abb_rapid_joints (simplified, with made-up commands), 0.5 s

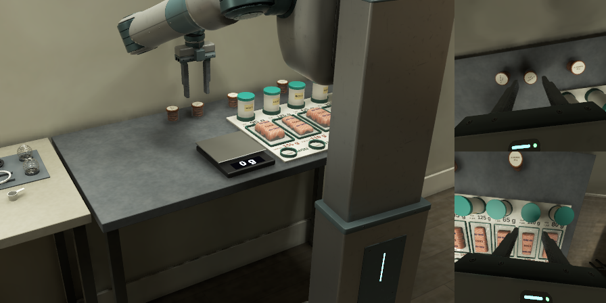R joints 88 54 -110 107 -98 69 -128, 559 -332 145, -1 0 -100, 4 -100 0, 64. L joints 65 21 -77 74 67 -86 55, 688 126 91, 0 0 -100, 9 -100 0, 64. Torso joints 887. Base. Camera -921 709 761, 81 -35 -47, -40 -92 -1
T_ROB_R: MoveAbsJ [87.9,53.7,-110.5,106.6,-97.9,69.3,-127.7], v10, fine, tool0;
T_ROB_R: g_MoveTo 64.4;
T_ROB_L: MoveAbsJ [64.9,21.3,-76.7,73.6,66.5,-86.4,55.2], v10, fine, tool0;
T_ROB_L: g_MoveTo 64.1;
Set_torso [887.0];
Set_base [0.0,0.0,0.0];

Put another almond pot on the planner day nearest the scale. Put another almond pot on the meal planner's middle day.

T_ROB_R: MoveAbsJ [84.4,36.3,-106.9,79.1,-91.1,69.3,-137.0], v300, fine, tool0;
T_ROB_L: MoveAbsJ [64.7,21.2,-76.8,73.4,66.4,-86.2,55.1], v10, fine, tool0;
Set_torso [889.9];
Set_base [-0.1,0.1,0.0];
